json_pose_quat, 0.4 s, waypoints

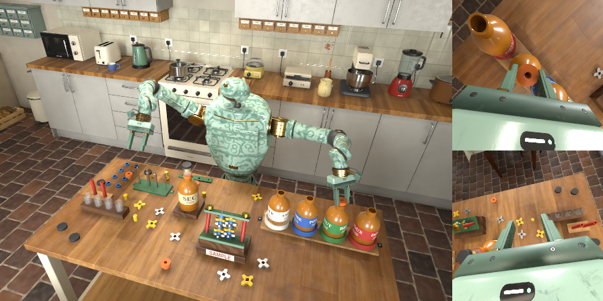R 611 -349 362, 68 0 -73, 1 -100 1, 54. L 532 577 216, 32 23 -92, 56 -83 -1, 40. Base. Camera 1620 345 1106, -81 -22 -54, -27 96 2
{"right": {"position": [0.611, -0.349, 0.362], "rotation": [0.004, 0.930, 0.009, 0.368], "gripper": 0.054}, "left": {"position": [0.532, 0.577, 0.216], "rotation": [0.064, -0.937, -0.288, -0.188], "gripper": 0.040}, "base": [0.000, 0.000, 0.000]}

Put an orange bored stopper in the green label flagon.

{"right": {"position": [0.612, -0.349, 0.362]}, "left": {"position": [0.531, 0.577, 0.211], "gripper": 0.030}}
